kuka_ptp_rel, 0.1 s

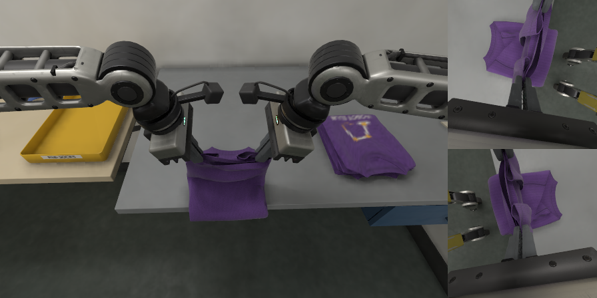R joints 83 44 -87 120 80 -72 -16, 399 -77 965, 16 30 -94, 99 2 17, 3. L joints 89 39 -94 120 80 -68 -8, 397 56 966, 17 -29 -94, -99 -3 -17, 4. Torso joints 432. Base. Head 0 49. Camera 118 0 1302, 66 0 -75, 0 -100 0

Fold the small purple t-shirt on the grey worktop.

R: PTP_REL {A1 -1.19, A2 0.41, A3 -0.14, A4 0.77, A5 -1.59, A6 0.39, A7 0.49}
R: GRIP(0.7)
L: PTP_REL {A1 -0.31, A2 -0.06, A3 -1.32, A4 0.84, A5 -2.25, A6 0.93, A7 1.43}
L: GRIP(0.7)
SET_torso({t1 -1.0})
